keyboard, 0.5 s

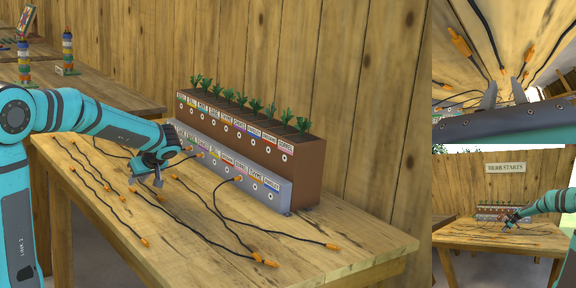R -214 675 1586, -41 75 51, -78 0 -63, 30. Base. Camera 1547, 2 32 95, 100 -5 0

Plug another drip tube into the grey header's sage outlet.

> a6 f29 w8 q1
